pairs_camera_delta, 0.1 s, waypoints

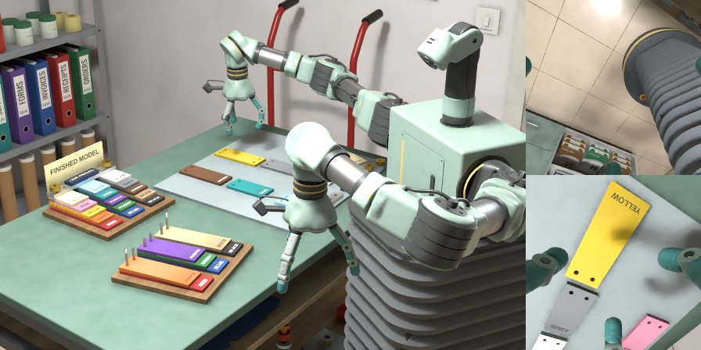R -65 -147 2385, 4 88 47, 57 -40 71, 86, tips 0 -51 147, 44 25 147, -44 25 147. L 85 166 1491, 1 90 43, -38 -39 84, 142, tips 0 82 147, 71 -41 147, -71 -41 147. Base. Camera 1840, -1 -90 -43

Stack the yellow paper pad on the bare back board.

R: position x=+3 y=+46 z=+22 grip=+1 thumb thumb_x=+0 thumb_y=+1 thumb_z=+0 index index_x=+0 index_y=+0 index_z=+0 middle middle_x=+0 middle_y=+1 middle_z=+0 | L: position x=+0 y=+0 z=+0 rotation rx=+0.1 ry=+0.0 rz=+0.1 | base forward=-1 left=+0 turn_left=+0.0
